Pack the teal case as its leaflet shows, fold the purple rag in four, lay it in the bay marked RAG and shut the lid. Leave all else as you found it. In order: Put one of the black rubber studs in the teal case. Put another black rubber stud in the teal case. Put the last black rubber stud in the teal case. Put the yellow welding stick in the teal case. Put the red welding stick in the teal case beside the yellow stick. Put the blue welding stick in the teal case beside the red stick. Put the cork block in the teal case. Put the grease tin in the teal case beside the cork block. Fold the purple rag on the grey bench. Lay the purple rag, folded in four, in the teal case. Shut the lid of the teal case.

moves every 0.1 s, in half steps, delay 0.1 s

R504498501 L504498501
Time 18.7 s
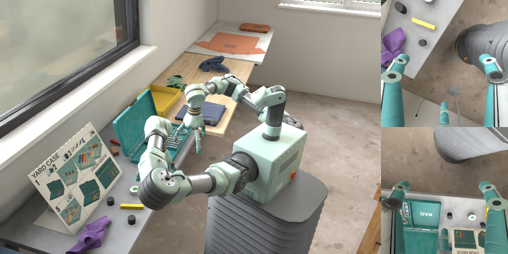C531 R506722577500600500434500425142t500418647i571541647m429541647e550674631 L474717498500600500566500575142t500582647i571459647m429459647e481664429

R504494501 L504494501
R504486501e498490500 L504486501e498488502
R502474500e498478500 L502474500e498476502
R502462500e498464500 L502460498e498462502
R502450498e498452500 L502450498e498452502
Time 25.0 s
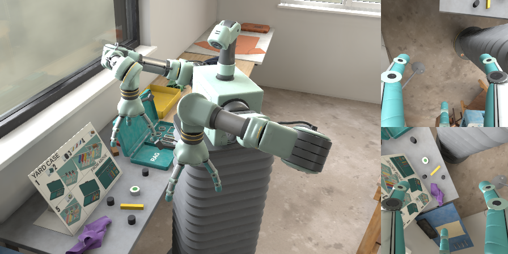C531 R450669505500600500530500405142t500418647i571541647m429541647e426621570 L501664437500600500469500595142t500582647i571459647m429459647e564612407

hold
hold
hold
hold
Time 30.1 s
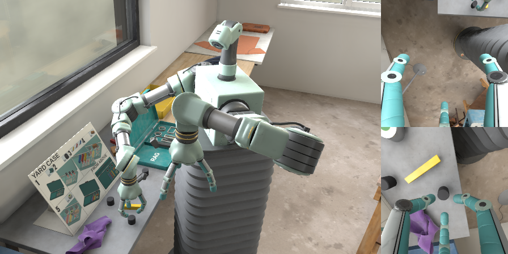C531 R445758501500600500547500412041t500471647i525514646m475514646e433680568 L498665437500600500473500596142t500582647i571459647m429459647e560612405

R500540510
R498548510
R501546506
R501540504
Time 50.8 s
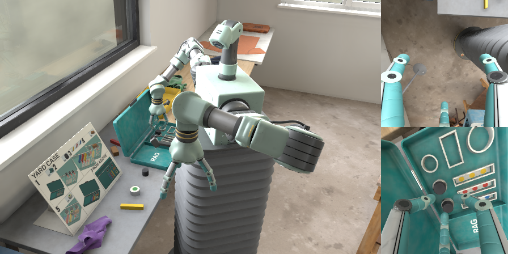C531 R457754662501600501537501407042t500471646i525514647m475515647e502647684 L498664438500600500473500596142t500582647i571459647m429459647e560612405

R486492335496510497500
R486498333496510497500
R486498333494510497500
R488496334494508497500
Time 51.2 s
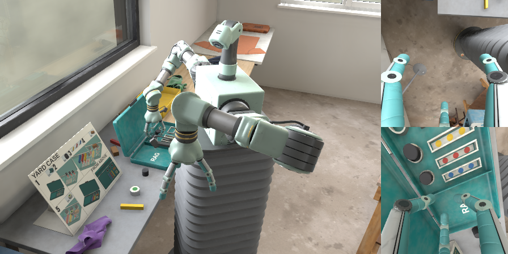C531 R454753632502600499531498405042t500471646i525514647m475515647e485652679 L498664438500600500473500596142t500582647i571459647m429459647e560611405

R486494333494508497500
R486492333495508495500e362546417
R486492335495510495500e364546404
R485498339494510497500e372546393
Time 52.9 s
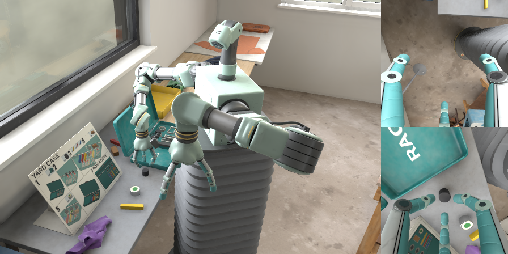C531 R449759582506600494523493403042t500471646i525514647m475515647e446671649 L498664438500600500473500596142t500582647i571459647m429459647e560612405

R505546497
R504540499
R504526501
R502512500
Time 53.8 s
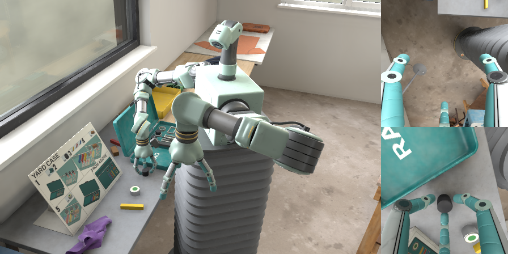C531 R449768581506600494523493403042t500471646i525514647m475515647e447677646 L498664438500600500473500596142t500582647i571459647m429459647e560612405

Rt500504500i496497500m504497500
Rt500504500i496497500m504497500
Rt500504500i496497500m505497500
Rt500504500i495498500m505497500
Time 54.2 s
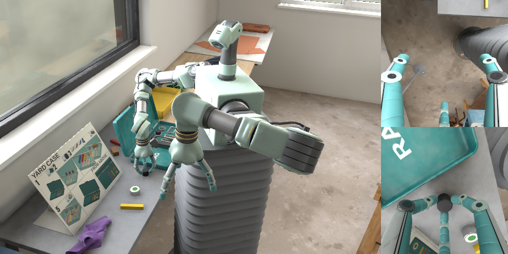C531 R449768581506600494523493403029t500477647i520511647m480511647e447677646 L498664438500600500473500596142t500582647i571459647m429459647e560612405

Rt500501500i498500499m502499499
Rt500504498i494497497m506497497
Rt500507496i489494494m511494494
Rt500509496i487493493m514493493
R502494502i487493494m513493494
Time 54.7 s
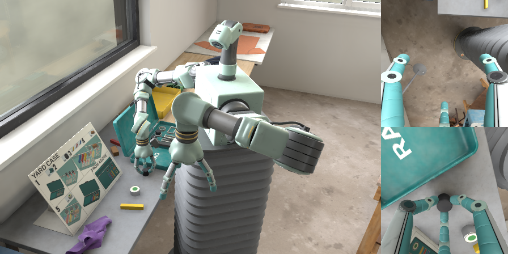C531 R449768581506600494523493403027t500478646i519510646m481511646e447677646 L498664438500600500473500596142t500582647i571459647m429459647e560612405

R500478502
R499458506i488494495e496472510
R499436518e502454525
R501424539
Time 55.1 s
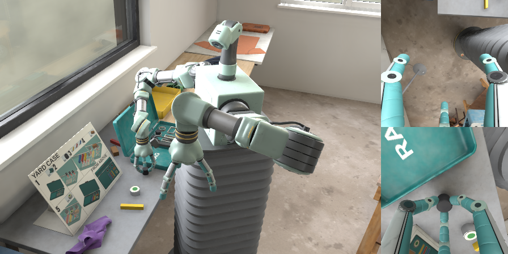C531 R449765581506600494523493403026t500479646i518510646m481510646e446673648 L498664438500600500473500596142t500582647i571459647m429459647e560612405

R507430576500502500500
R515446614500504500500
R520466642500504500500
R524482652500504500500
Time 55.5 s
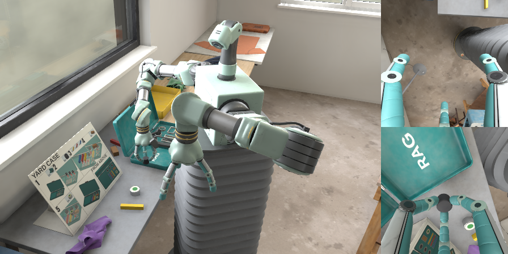C531 R450754594506600494521493403026t500479646i518510646m481510646e458663662 L498665437500600500473500596142t500582647i571459647m429459647e560612405

R524492656500504500500
R524496656500506500500
R522496656
R522494654502504500500
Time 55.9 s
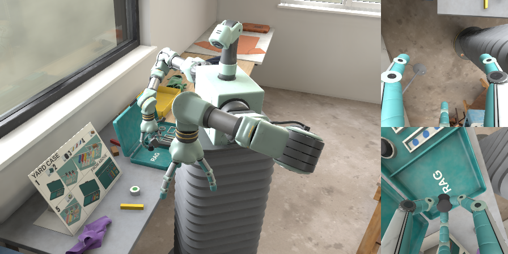C531 R453753616506600493519492402026t500479646i518510646m481510646e474657674 L498664438500600500473500596142t500582647i571459647m429459647e560612405

R520494654502504500500
R522492654502504500500e604462530 Le500498500
R522490654502504500500
R522490654500504500500
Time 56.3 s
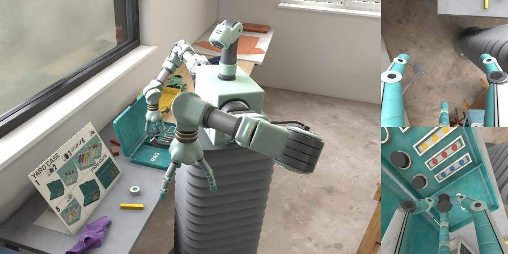C531 R457752644506600494517493402026t500479646i518510646m481510646e497647683 L498664438500600500473500596142t500582647i571459647m429459647e560612405

R522490654
R522492654500504500500
R519498647e536492504
R517508637e522500502
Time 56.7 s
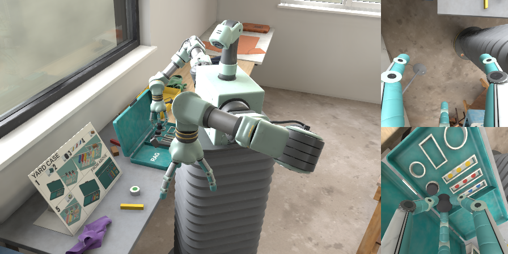C531 R460751666506600493515492401026t500479646i518510646m481510646e506644684 L498664438500600500473500596142t500582647i571459647m429459647e560611405

R513522604
R510530569
R506526534502500500500
hold
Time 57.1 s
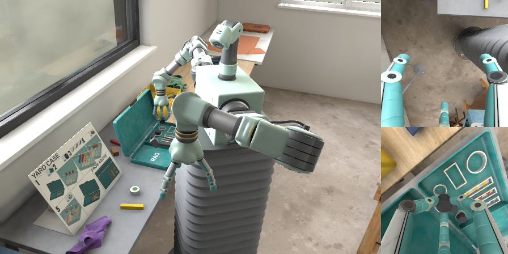C531 R463755686506600493514492401026t500479646i518510646m481510646e507645684 L498664438500600500473500596142t500582647i571459647m429459647e560611406

hold
hold
hold
hold
hold
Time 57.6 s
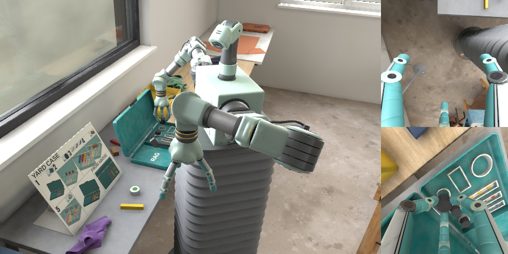C531 R463756687506600494514493401026t500479646i518510646m481510646e506646684 L498664438500600500473500596142t500582647i571459647m429459647e560611406

R503498496
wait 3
R502496498
hold
hold
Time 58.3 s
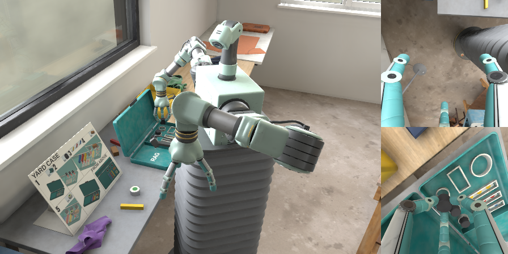C531 R463757687506600494514493401026t500479646i518510646m481510646e506645684 L498664438500600500473500596142t500582647i571459647m429459647e560611406

R501516496502500502500
R499532494504500503500
R497544493
R499542496
R500538498
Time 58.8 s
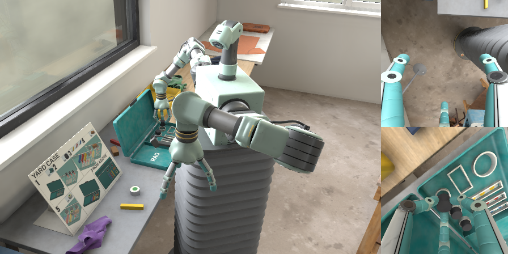C531 R462762686505600495514495401026t500479646i518510646m481510646e501648683 L498664438500600500473500596142t500582647i571459647m429459647e560611406

R502532498
R502520500
hold
R502500500
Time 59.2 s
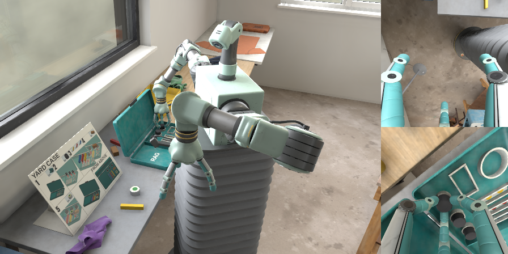C531 R462767686505600495514495401026t500479646i518510646m481510646e498649683 L498664438500600500473500596142t500582647i571459647m429459647e560611406

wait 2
R502498498t500504499i494497498m506496498
Rt500499500i499500500m501500500
Rt500499500i501501500m499501500
Rt500498500i502501500m498501500
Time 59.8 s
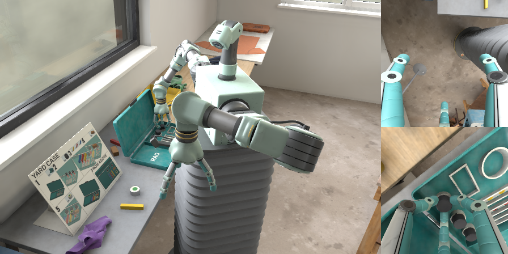C531 R462767686505600495514495401028t500478646i519510646m481510647e497649683 L498664438500600500473500596142t500582647i571459647m429459647e560612406

Rt500498500
Ri501501500
Rt500500499
Rt500499500i502501500m499501500
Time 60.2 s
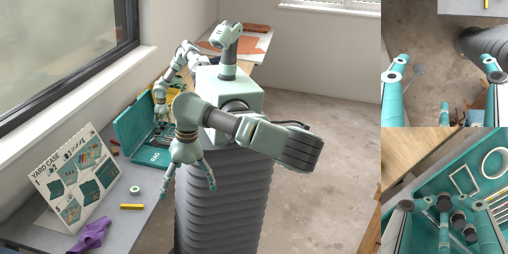C531 R462767686505600495514495401032t500475646i521511647m479511647e497649683 L498664438500600500473500596142t500582647i571459647m429459647e560612406

R502486500i502502500
R502468500m499501500
R502444488500496500500m499501500
R499426469500486500500
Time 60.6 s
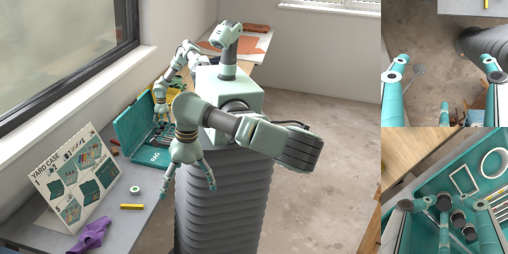C531 R462765686505600495514495401035t500474646i523513647m478512647e501648683 L498664438500600500473500596142t500582647i571459647m429459647e560611406

R495424434500468502500
R489436397499446504500
R487456366499428504500t500499501
R484474347497420504500
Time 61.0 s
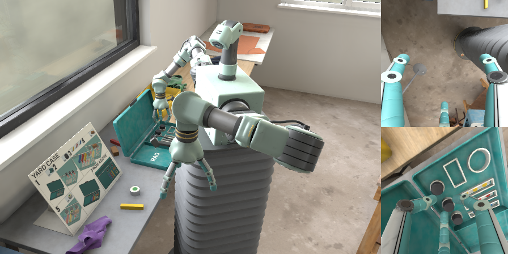C531 R461754675504600496533495406036t500474646i523513647m477513647e506643684 L498664438500600500473500596142t500582647i571459647m429459647e560611406

R483486341497416504500
R483492341497416504500
R485496341497416504500
R485498341497416504500
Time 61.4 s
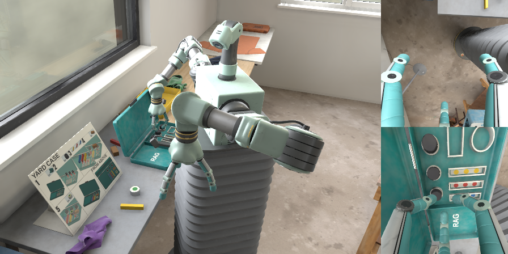C531 R458752649504600497572495431037t500473647i523513647m477513647e495647682 L498664438500600500473500596142t500582647i571459647m429459647e560611406

R485498341497416504500
R485498341497416504500
R483498341497416504500e372562439
R485498341497416504500
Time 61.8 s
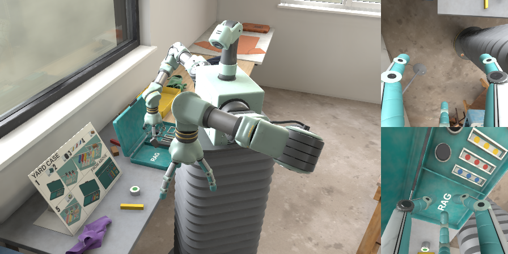C531 R455752623503600498596496472037t500473647i523513647m477513647e478657676 L498664438500600500473500596142t500582647i571459647m429459647e560611406

R483498341499416504500
R484498343499416504500
R485498341499416504500
R485498341500416502500e368536358
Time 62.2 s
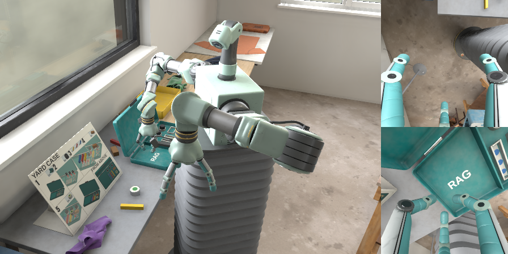C531 R452752601502600499599498514037t500473647i523513647m477513647e460664664 L498664438500600500473500596142t500582647i571459647m429459647e560611406

R483498341500416502500e375522342
R483498343500416502500
R483498343500416502500
R484500343498416502500
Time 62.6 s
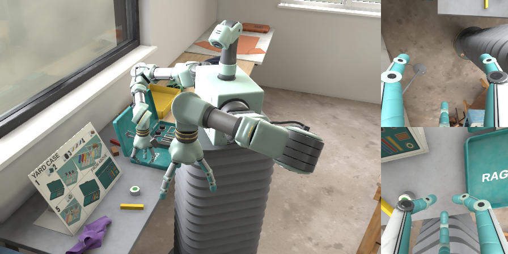C531 R449752575501600500581499558037t500473647i523513647m477513647e439669640 L498664438500600500473500596142t500582647i571459647m429459647e560611405

R484502343498416502500
R484504343498416502500
R482510347500418502500
R483516353500422502500
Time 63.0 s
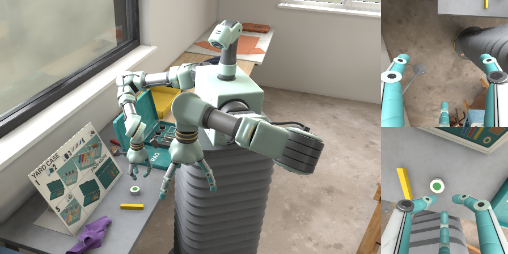C531 R445753549501600500545500589037t500473647i523513647m477513647e428669612 L498665438500600500473500596142t500582647i571459647m429459647e560612405

R487526376500434502500
R491532409498450502500
R497530449498470502500
R498520477
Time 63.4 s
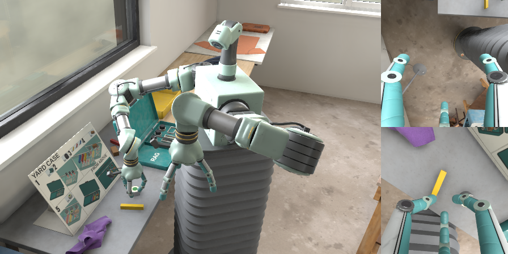C531 R443756526500600501507499600037t500473647i523513647m477513647e426669588 L498665437500600500473500596142t500582647i571459647m429459647e560612405

hold
hold
R502498502500500500500
hold
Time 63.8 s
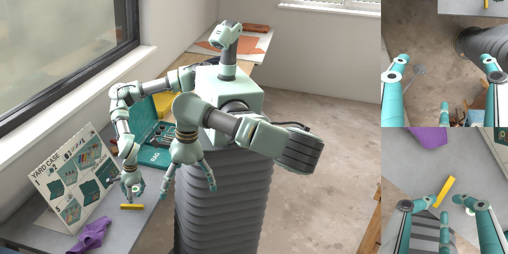C531 R442759523500600500500500600037t500473647i523513647m477513647e427671585 L498664438500600500473500596142t500582647i571459647m429459647e560611406

hold
R500510502
R498522502
R497540504500498500500
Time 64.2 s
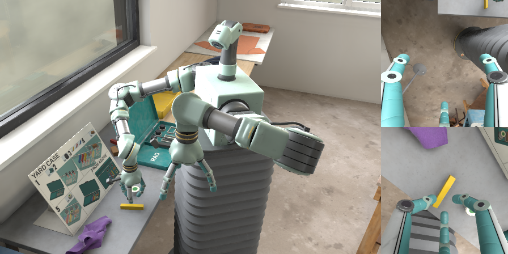C531 R442760523500600500500500600037t500473647i523513647m477513647e427671585 L498665437500600500473500596142t500582647i571459647m429459647e560612405

R500546502
R500546502
R502540502
R502526502
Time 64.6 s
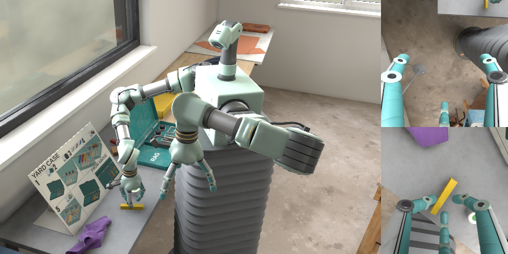C531 R442768523500600500500500600037t500473647i523513647m477513647e429677584 L498665438500600500473500596142t500582647i571459647m429459647e560612406

hold
R502502502
hold
hold
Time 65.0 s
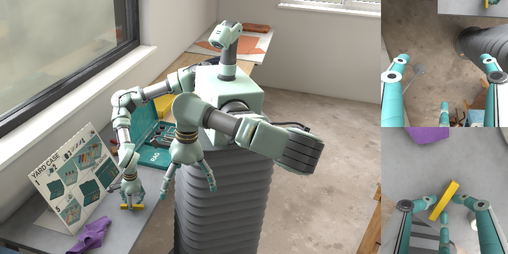C531 R442770523500600500500500600037t500473647i523513647m477513647e429678584 L498665438500600500473500596142t500582647i571459647m429459647e560612406

hold
hold
R501496506
hold
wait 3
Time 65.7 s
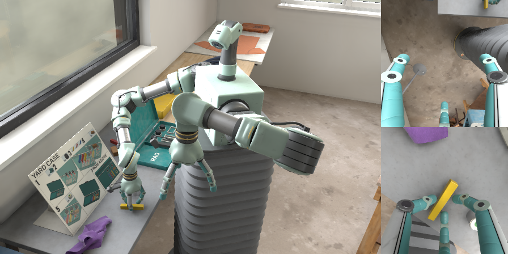C531 R442770524500600500500500600037t500473647i523513647m477513647e429678584 L498665438500600500473500596142t500582647i571459647m429459647e560612406

Rt500506500i496497500m505497500
hold
Rt500506500i496497500m505497500
Rt500506500i495498500m505497500
Rt500506500i495498500m505497500
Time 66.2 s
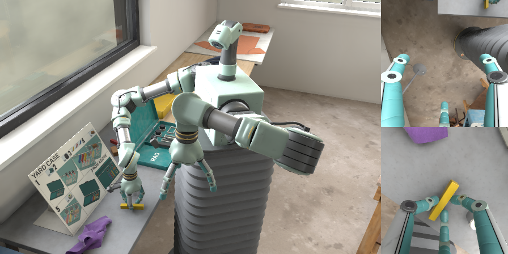C531 R442770524500600500500500600027t500479647i519511647m482510647e429678584 L498665437500600500473500596142t500582647i571459647m429459647e560612406

Rt500501499i495497500m501499499
Ri495496500
Ri494496499
Ri494496499
